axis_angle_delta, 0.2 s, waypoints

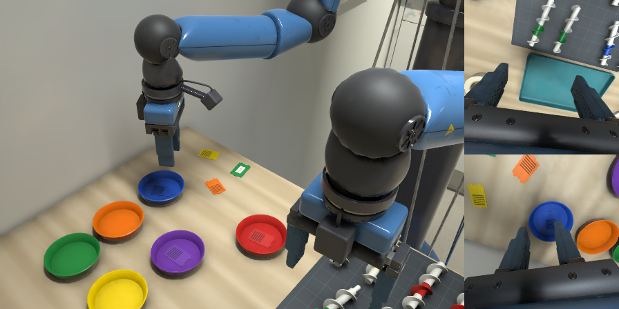R 442 -345 890, 0 0 -100, 86 51 0, 38. L 572 46 976, 0 0 -100, 0 100 0, 94. Camera 892 134 1400, -63 -46 -62, -60 80 1

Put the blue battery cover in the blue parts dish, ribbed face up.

right position: -2.3 0.8 3.6; rotation: 0.10 0.62 -0.78 0.4; gripper: 9.2
left position: -0.1 0.0 0.0
